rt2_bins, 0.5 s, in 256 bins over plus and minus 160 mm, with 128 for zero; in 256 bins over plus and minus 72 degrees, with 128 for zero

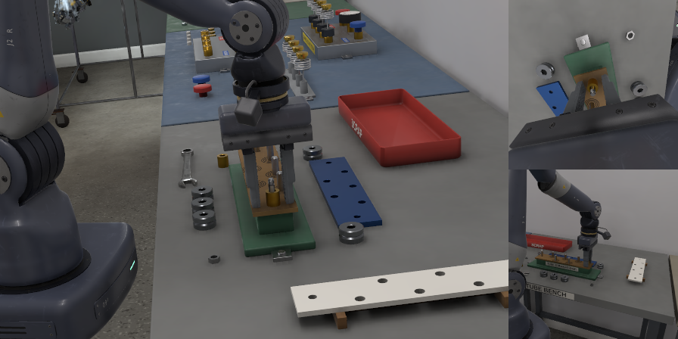R 433 -47 60, 1 0 -100, -96 -27 -1, 32. Base. Camera 620 -1034 454, -19 92 -34, 98 17 -9

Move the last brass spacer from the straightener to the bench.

0 128 128 127 128 128 128 251 128 128 128
